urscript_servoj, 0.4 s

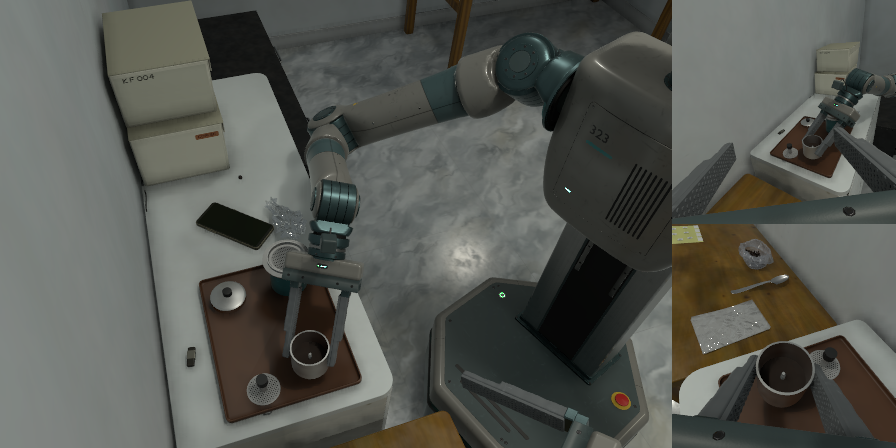R joints 39 46 -42 124 -130 66 18, 625 -151 67, 56 49 -67, 65 -76 0, 65. L joints 46 33 -13 111 -86 76 -22, 623 119 295, 28 -91 -31, -96 -30 1, 128. Torso joints 551. Camera 862 230 913, -40 -52 -75, -80 60 1
servoj([0.6785, 0.8031, -0.7388, 2.1665, -2.2700, 1.1476, 0.3129]) # right
rq_move(125) # right
servoj([0.7943, 0.5709, -0.2245, 1.9428, -1.5061, 1.3314, -0.3797]) # left
rq_move(0) # left
set_torso([0.551])

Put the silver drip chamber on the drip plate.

servoj([0.7032, 0.9288, -0.6324, 2.2909, -2.1926, 1.2371, 0.4349]) # right
rq_move(145) # right
servoj([0.7944, 0.5709, -0.2246, 1.9436, -1.5065, 1.3315, -0.3788]) # left
